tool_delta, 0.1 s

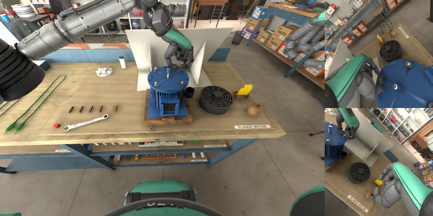R 320 134 244, -1 100 0, -21 0 98, 11, tips 17 29 106, 17 66 108, 6 43 74, -10 41 66, -21 39 60. L 62 228 373, 0 100 1, -98 0 -20, 2, tips 18 -34 106, 18 -58 108, 6 -45 62, -10 -43 56, -22 -42 51. Base. Head -2 43. Camera 410, 0 78 62, 100 -1 0

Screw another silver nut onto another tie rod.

R500499500500500500501t500500500i500500500m500500500r500500500l500500500 L502498499500500545498t501491496i502511493m500501500r500501500l500500500 B500500500
